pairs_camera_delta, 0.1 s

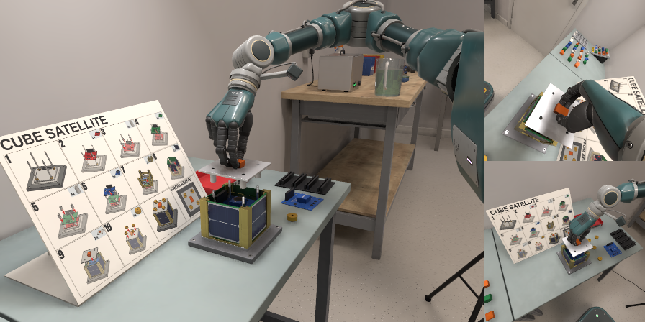R -12 -3 784, 0 95 31, -46 27 -84, 15, tips 15 33 124, 23 62 125, 7 62 125, -10 42 56, -22 41 51. Base. Camera 420, -1 -95 -31

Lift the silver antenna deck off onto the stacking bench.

position x=-12 y=-13 z=-27 rotation rx=+0.0 ry=+0.1 rz=-0.1 grip=-14 thumb thumb_x=+2 thumb_y=+19 thumb_z=-7 index index_x=-1 index_y=-9 index_z=-3 middle middle_x=-1 middle_y=-9 middle_z=-4 ring ring_x=+0 ring_y=+0 ring_z=+0 little little_x=+0 little_y=+0 little_z=+0 | base forward=+0 left=+0 turn_left=+0.0
